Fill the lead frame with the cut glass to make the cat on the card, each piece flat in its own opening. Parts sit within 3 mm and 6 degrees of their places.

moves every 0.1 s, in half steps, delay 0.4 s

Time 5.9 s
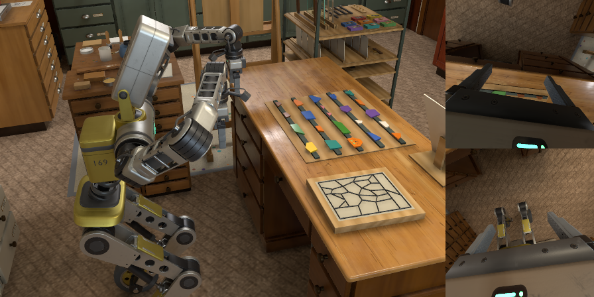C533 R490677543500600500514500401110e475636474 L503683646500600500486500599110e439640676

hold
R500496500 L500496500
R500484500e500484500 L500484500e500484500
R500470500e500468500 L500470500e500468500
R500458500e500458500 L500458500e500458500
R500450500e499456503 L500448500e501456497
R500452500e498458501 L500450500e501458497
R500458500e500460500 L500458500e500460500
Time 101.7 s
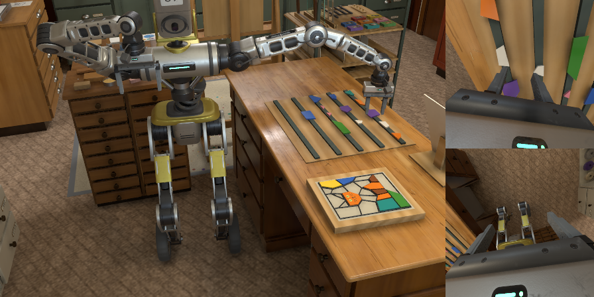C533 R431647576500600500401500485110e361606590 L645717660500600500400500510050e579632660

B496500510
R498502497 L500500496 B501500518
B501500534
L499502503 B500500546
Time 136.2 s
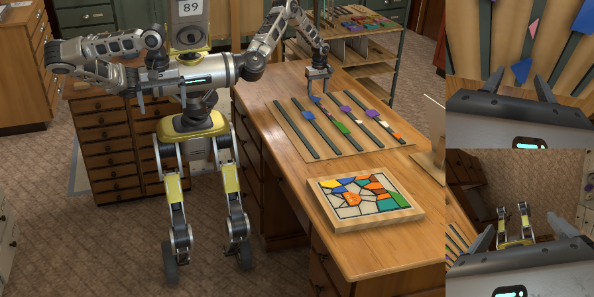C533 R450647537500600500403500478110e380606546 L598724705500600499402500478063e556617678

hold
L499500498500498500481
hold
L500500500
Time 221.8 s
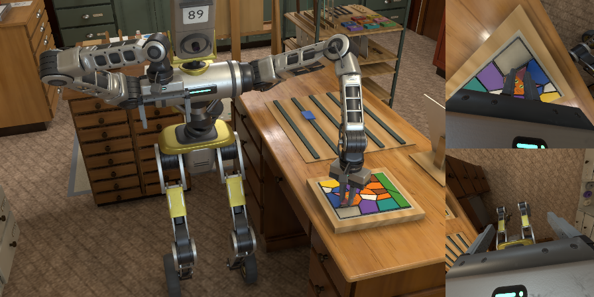C533 R455647516500600500402500478110e385606525 L586721513500600500425500566017e585619568

L500504500500502500500
L498508501
L500510500
L500510500
hold
L500502500500500500506
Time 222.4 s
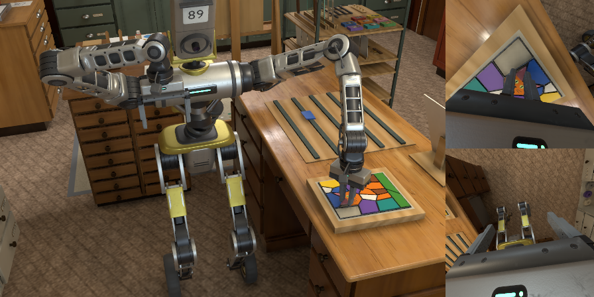C533 R455647516500600500402500478110e385606525 L586722513500600500425500566017e585620567

hold
hold
hold
hold
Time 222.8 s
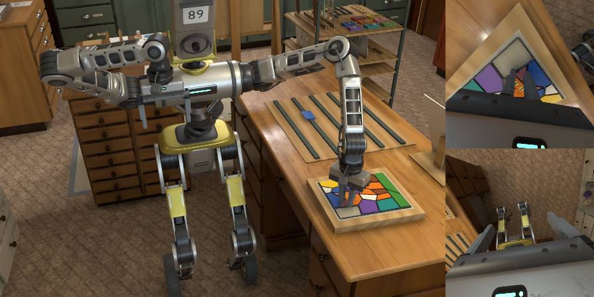C533 R455647516500600500402500478110e385606525 L586724513500600500425500567019e585620567

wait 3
L500486500
L502474503
L510474522500496500500
L524480546500490500535
L541486571500484500500
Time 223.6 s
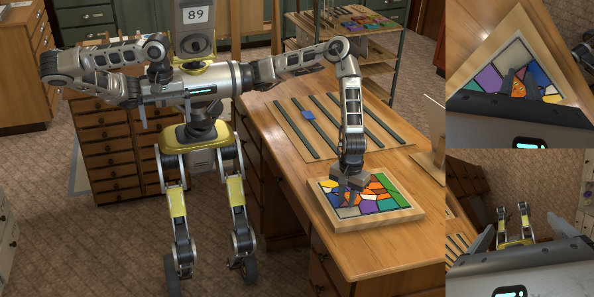C533 R455647516500600500402500478110e385606525 L586723513500600500425500567023e585620567

L552490590500482500500
L559494605502480499500
L561498613502480499500e512490597
L563500616500480500500e502488591
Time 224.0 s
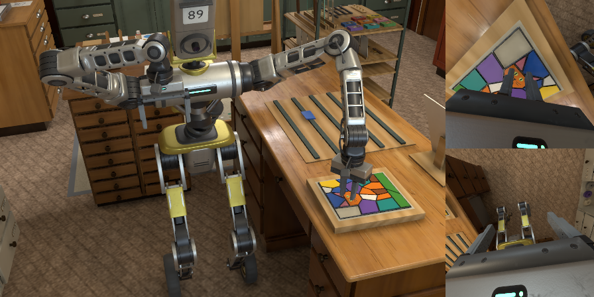C533 R455647516500600500402500478110e385606525 L590718520500600500422500563044e588616578

L563500616500480500500
L560500620502480499500
L557500622502480499500
L549498624502478499500
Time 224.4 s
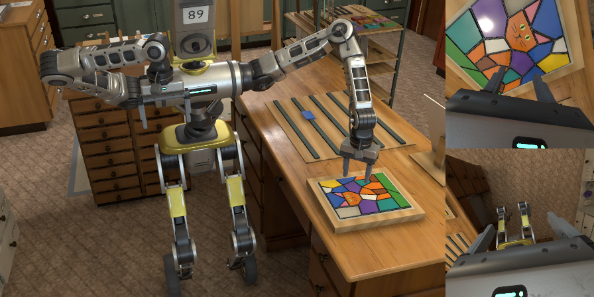C533 R455647516500600500402500478110e385606525 L602717543500600500414500551058e591614599

L542498628502478499500
L530498631502480499500
L521498631502480499500
L509500631503480501500
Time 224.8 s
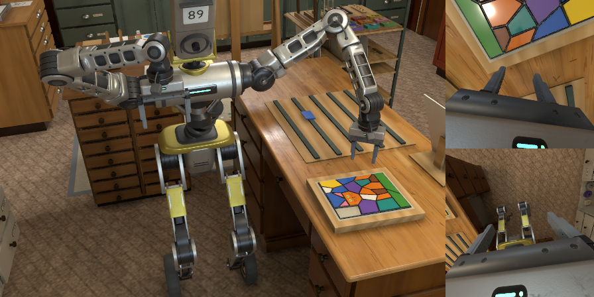C533 R455647516500600500402500478110e385606525 L614717569500600499407500537058e587611614

L500500632503480501500
L490500633502480499500
L480498632502478499500
L468498627500478500500
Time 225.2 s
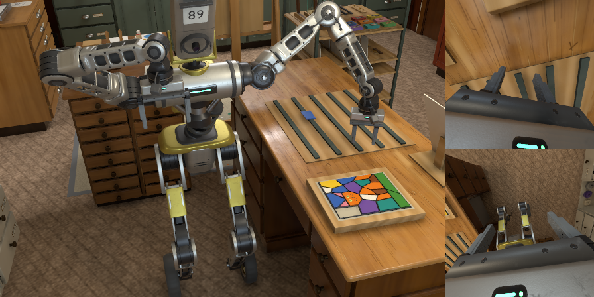C533 R455647516500600500402500478110e385606525 L620717597500600499402500522058e580607627

L459500625500480500500
L449500622501480502500
L441500618503480501500e449492536
L428502607501480502500e468478505
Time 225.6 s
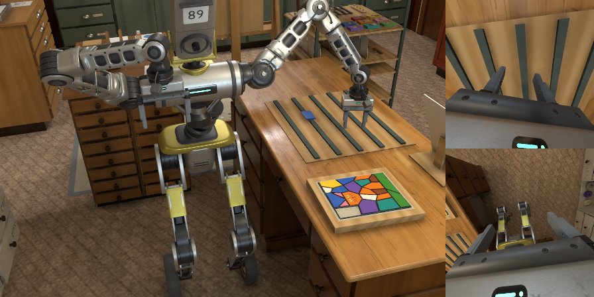C533 R455647516500600500402500478110e385606525 L616717626500600500400500506058e571606639

L418504594500480500500e490472478
L413506574502482499500e502474471
L415508552503488501500e502484480
L433510532501492502500e501492490
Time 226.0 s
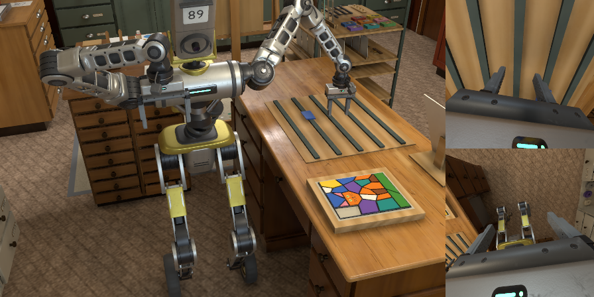C533 R455647516500600500402500478110e385606525 L604717652500600500400500491058e560604647

L457508518500496500500e501498497
L479504508
L493502504
hold
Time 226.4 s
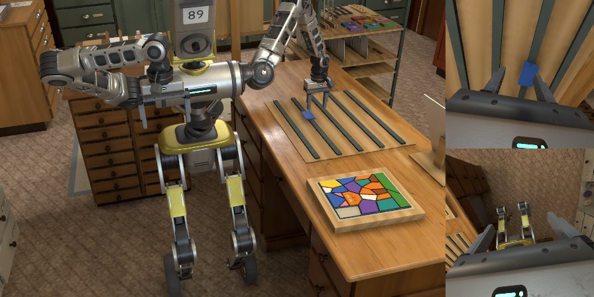C533 R455647516500600500402500478110e385606525 L586719666500600500402500479058e560600643

hold
hold
L502518499
L503536498
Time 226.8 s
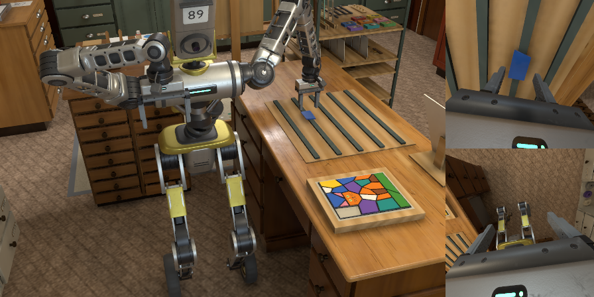C533 R455647516500600500402500478110e385606525 L582720668501600500402501478058e560600643

L503540501
L501532502
L500518500
L502506499
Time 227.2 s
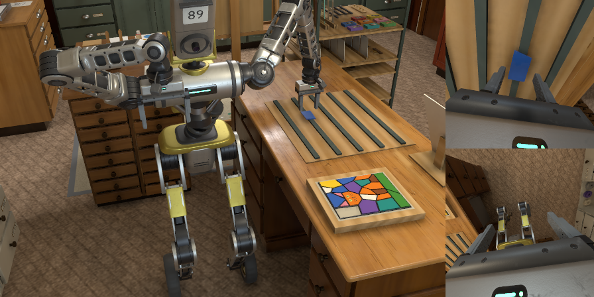C533 R455647516500600500402500478110e385606525 L582723667500600500402500478058e562603645

hold
L500500500
L500500500500500500480
hold
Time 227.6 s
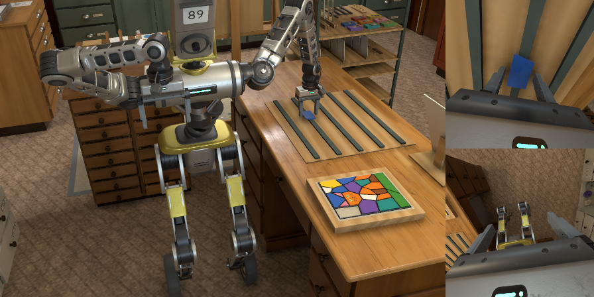C533 R455647516500600500402500478110e385606525 L582728668500600500402500478058e563606647

hold
hold
hold
hold
L500484500
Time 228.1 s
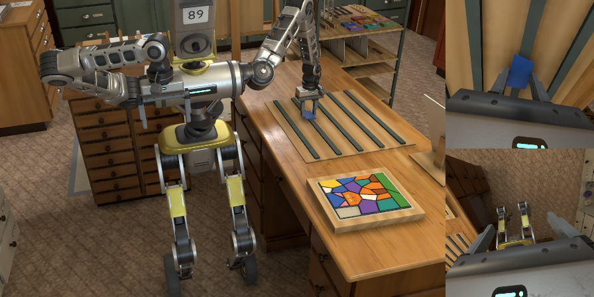C533 R455647516500600500402500478110e385606525 L582728668500600500402500478042e563606647

L503470498500498500500
L520464491500492500500
L545466481500486500500
L570470469500480500500
L586476453500474500500
L585484427500470500500
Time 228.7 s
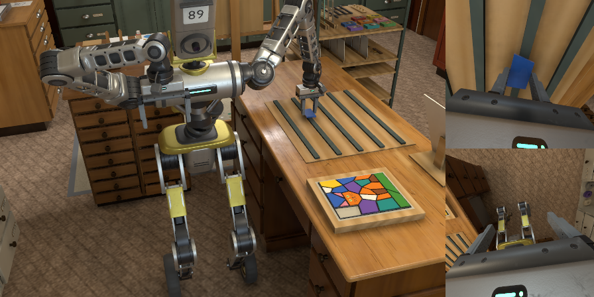C533 R455647516500600500402500478110e385606525 L583724667500600500403500477042e563603644

L576494407500468500500
L566498395500470500500e545502414
L558500388499470498500e535502413
L548500384499470498500
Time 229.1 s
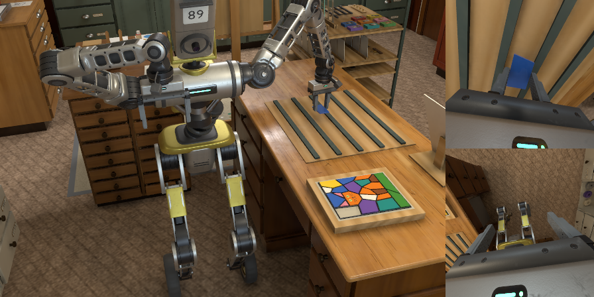C533 R455647516500600500402500478110e385606525 L599718659500600501408500461042e572601631

L539500380499470498500
L531500378499470498500
L523500376498470501500
L515500374498468501500
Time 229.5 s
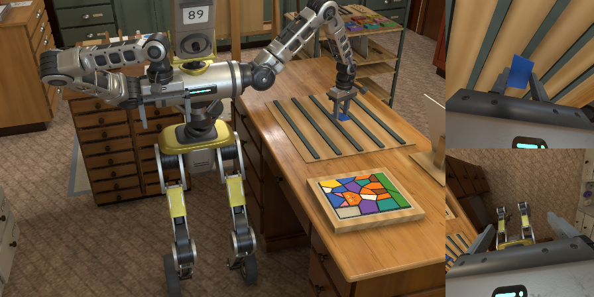C533 R455647516500600500402500478110e385606525 L613717636500600501419500441042e580602612

L507498373499468498500e489504405
L494500374499470498500
L485500375500470500500
L477500377498470501500e474498443
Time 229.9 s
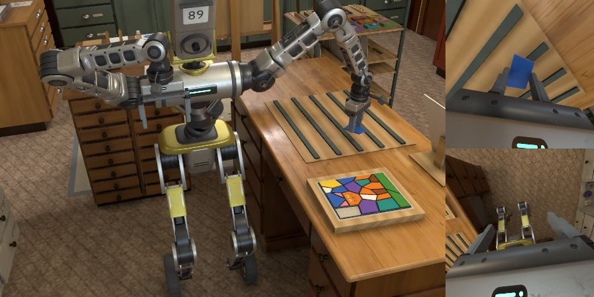C533 R455647516500600500402500478110e385606525 L619717609499600501435500424042e582602593

L468500377497470499500e483490482
L460498380499470498500e490488503
L455498383500468500500e496494500
L452498385500468500500e499502494
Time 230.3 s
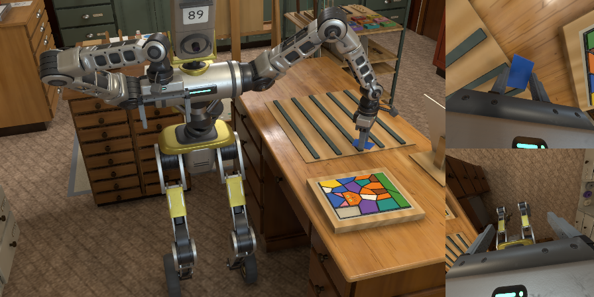C533 R455647516500600500402500478110e385606525 L618717582500600501454501411042e577603575

L450500386499468498500e501508486
L448500387497468499500e500516477
L447500385498468501500e502522471
L447502385500468500500e503530466
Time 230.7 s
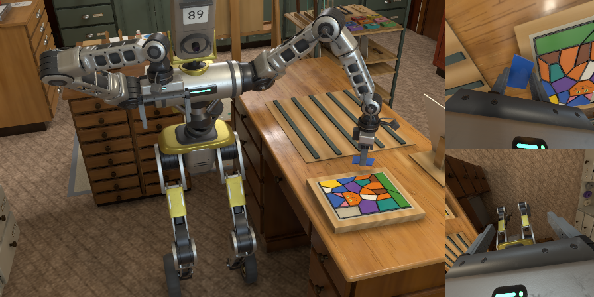C533 R455647516500600500403500478110e385606525 L609717556500600501475501403042e575602573

L448506387500468500500e505536460
L452512398498472501500e504540459
L460516412497478499500e503542461
L469516435497486499500e504538470
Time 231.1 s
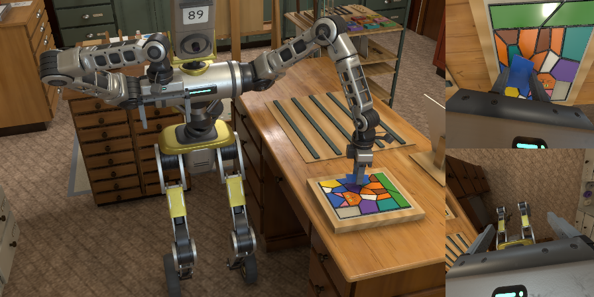C533 R455647516500600500402500478110e385606525 L598717530500600501498501400042e575606567

L479512456498492501500e503528482
L491506480e506516494
Le508508502
L500500500
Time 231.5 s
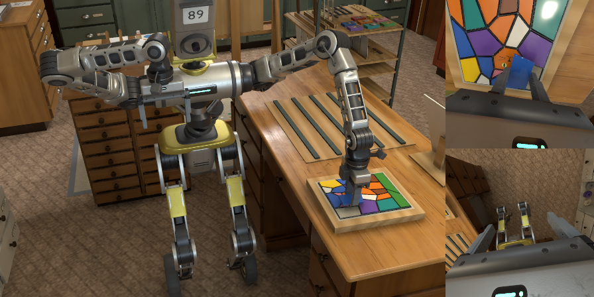C533 R455647516500600500403500478110e385606525 L588720509500600500516500401042e576615558

L500500500
hold
hold
hold
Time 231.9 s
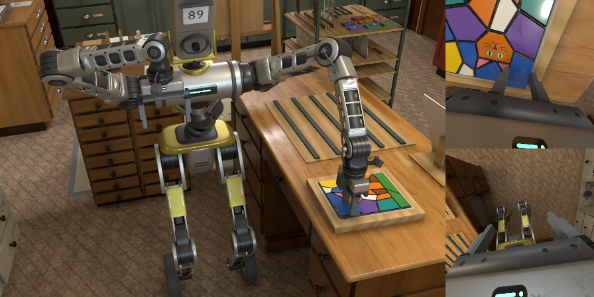C533 R455647516500600500403500478110e385606525 L587721506500600500518500402042e577617558

L500504500
L502508499e508512502
L502510499e512514505
L500508500e511512503
Le509508504
L500504500500500500510
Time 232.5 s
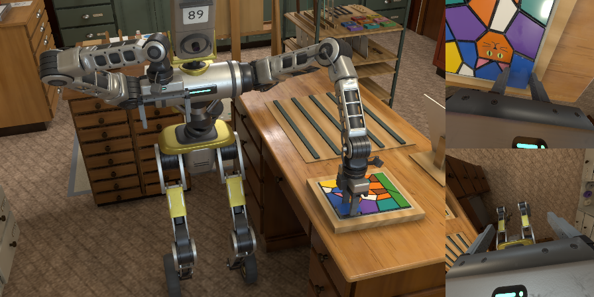C533 R455647516500600500402500478110e385606525 L587722506500600500518500402042e578618558

L500502500500500500505
hold
hold
hold
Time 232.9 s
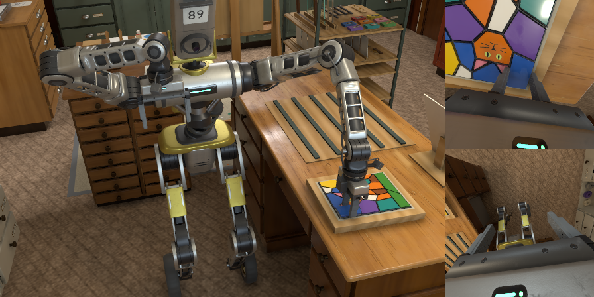C533 R455647516500600500403500478110e385606525 L587723505500600500518500402044e579620558

hold
L500472500e512494521
L501444502e523490540
L514428513e527484554
L527422526500500500540e521474560
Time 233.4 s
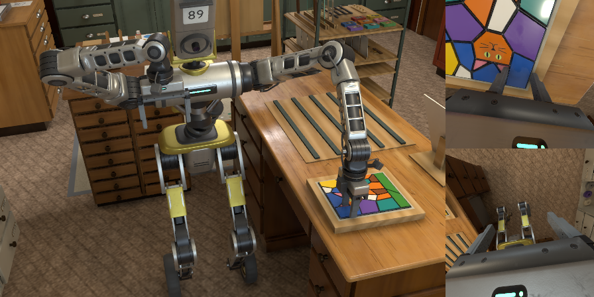C533 R455647516500600500402500478110e385606525 L587724505500600500518500402047e579620558

L541420539500500500540e519472568
L552424550502500499540e520478574
L561442562502500499523
L565460564
